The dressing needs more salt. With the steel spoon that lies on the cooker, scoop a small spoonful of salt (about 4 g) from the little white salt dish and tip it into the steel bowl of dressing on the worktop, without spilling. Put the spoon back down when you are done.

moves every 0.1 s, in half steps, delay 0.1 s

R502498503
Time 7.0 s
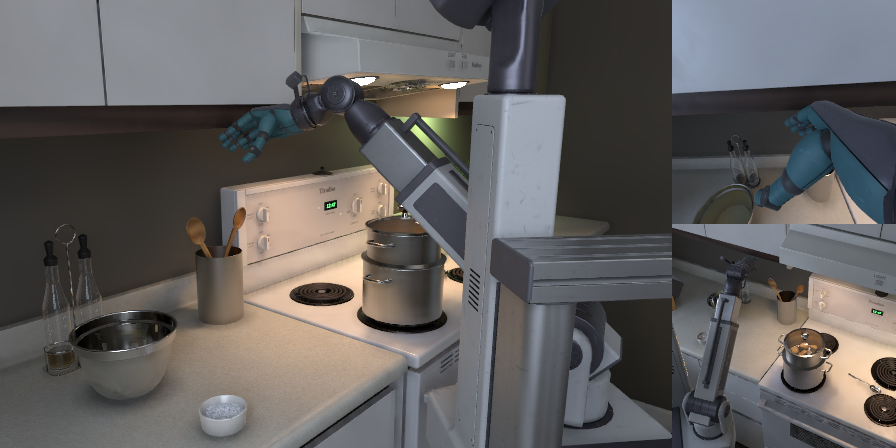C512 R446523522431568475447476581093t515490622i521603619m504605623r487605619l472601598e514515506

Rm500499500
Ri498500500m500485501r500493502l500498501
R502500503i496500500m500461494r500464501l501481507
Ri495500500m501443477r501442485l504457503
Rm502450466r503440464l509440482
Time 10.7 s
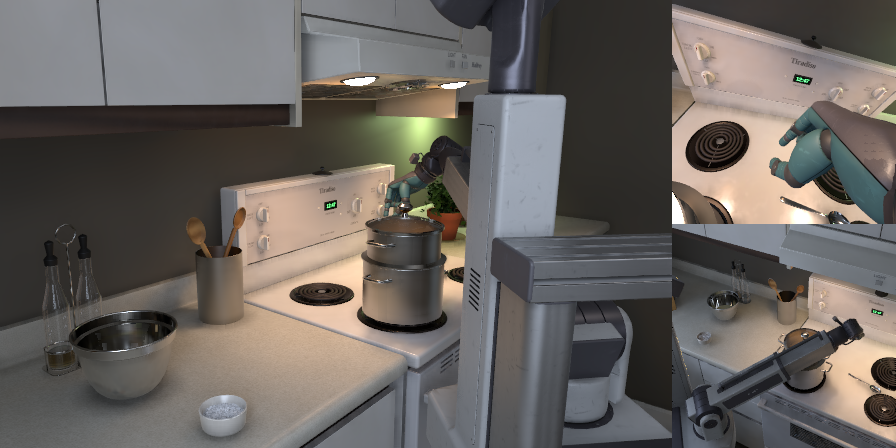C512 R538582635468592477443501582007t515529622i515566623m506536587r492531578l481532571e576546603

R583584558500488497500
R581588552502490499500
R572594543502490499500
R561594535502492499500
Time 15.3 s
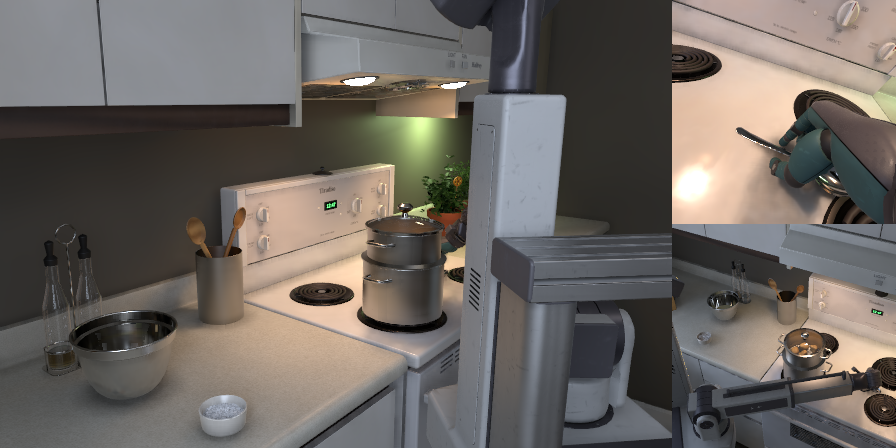C512 R561629648472593475434500575006t515530622i515565623m506536587r492531578l481532571e596585618

Ri500498500
Rt499504500i499503501
Rt499504500i499502500
Ri500498500
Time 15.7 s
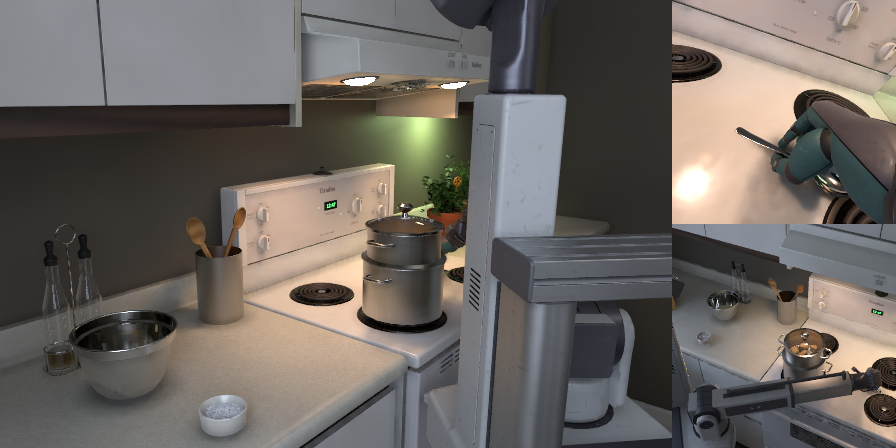C512 R561629648472593475434500575000t515535622i516564622m506536587r492531578l481532571e596585618

Rt500504500i500499500
Rt500504500
Rt500504500i500498500
Rt500504500i501496499
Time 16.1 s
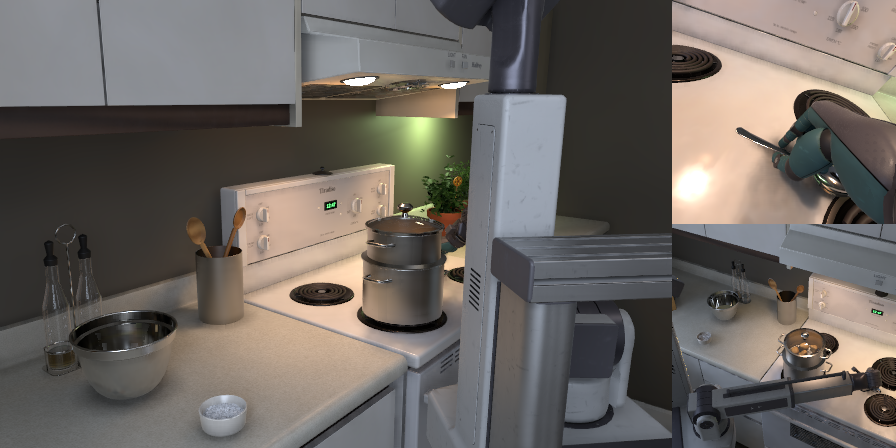C512 R561629648472593475434500575000t515539622i516563622m506536587r492531578l481532571e596585618

Rt500505500i501495499
Rt500501499i500501500
Rt500506497i500497499m500499498r500500498l501500499
Rt501508496i501494499m500498496r500499496l502499496
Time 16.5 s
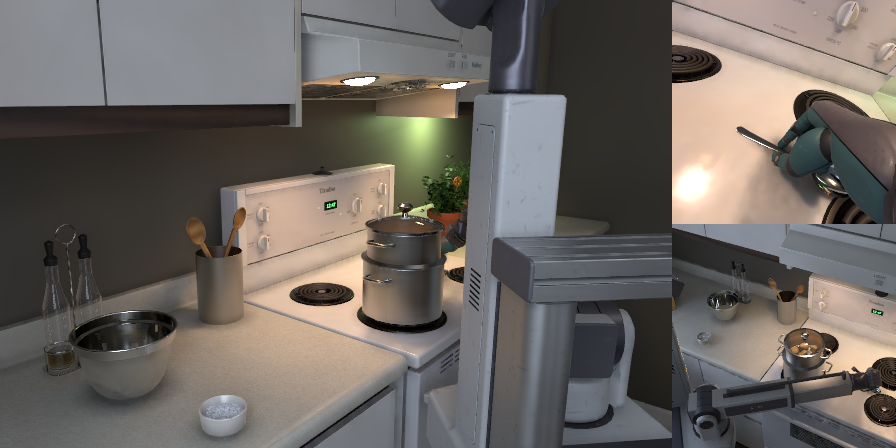C512 R561629648472593475434500575000t515539623i516561622m506537587r492531578l481532571e596585618

R502500499502498499500t500507497m500498496r500499496
R503500498503496498500t500503499i501497500m500498496r500499496l502499496
R505498494505492496500i500497499m500498496r500499496l501500497
R507498490507488492500t500504499m500498496r500499496
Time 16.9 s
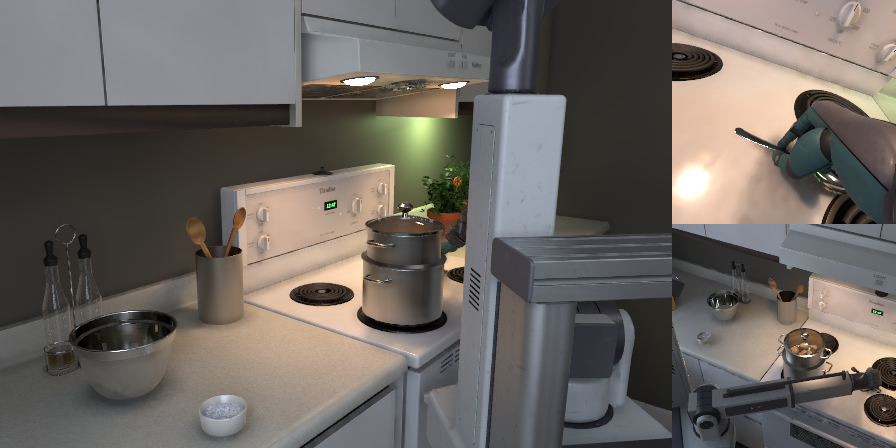C512 R562629648474593476432500574000t516540622i517560622m506535584r492530574l483531566e596585617

R510500487512482489500t500505498m500498496
R512500483515478486500m501499496r500500497
R514498479516476485500
R516498475518474487500
